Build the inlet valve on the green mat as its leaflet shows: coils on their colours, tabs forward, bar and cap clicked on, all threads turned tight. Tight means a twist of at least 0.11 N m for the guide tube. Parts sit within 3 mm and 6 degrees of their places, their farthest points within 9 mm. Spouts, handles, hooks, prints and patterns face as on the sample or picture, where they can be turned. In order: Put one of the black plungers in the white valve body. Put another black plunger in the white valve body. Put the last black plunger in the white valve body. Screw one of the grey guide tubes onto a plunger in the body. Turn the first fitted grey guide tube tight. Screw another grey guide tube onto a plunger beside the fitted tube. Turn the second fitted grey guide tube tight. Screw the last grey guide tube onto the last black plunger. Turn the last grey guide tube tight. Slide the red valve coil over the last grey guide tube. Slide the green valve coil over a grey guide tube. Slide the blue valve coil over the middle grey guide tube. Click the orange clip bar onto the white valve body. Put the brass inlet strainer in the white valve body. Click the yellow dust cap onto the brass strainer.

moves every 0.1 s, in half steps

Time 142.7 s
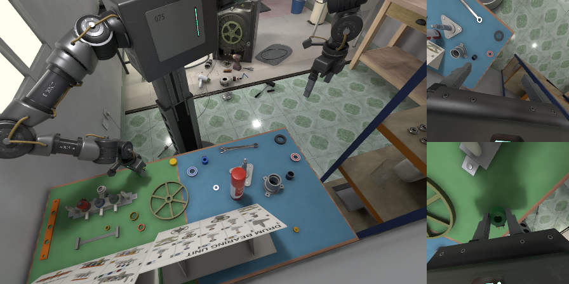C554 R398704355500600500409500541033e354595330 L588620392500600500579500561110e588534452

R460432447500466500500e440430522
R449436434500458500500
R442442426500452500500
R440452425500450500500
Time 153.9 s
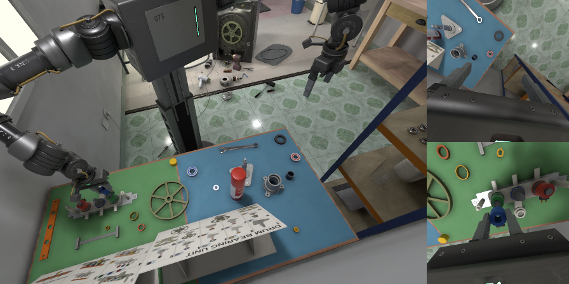C554 R372686326500600500403500476033e333575344 L587620392500600500579500561110e588534452

R413508460500498500500
R438516471
R462520482
R483516493499498502500
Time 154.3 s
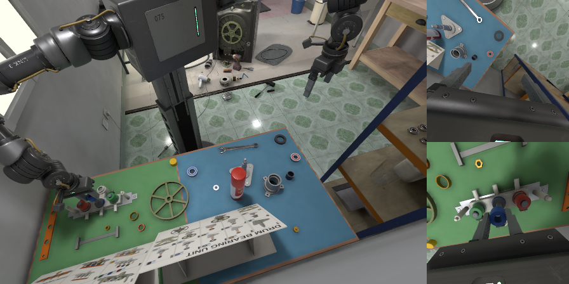C554 R361689321500600500403500476033e329574348 L587620392500600500579500561110e588534452

R495510497
R502504501
hold
hold
hold
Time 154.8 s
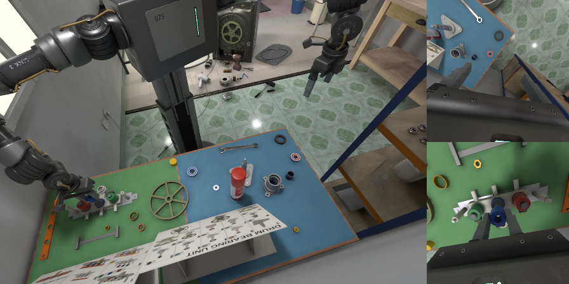C554 R361690321500600500403500475033e330574347 L587620392500600500579500561110e588534452

hold
R500500500
R500502500
R502504501
R502508501
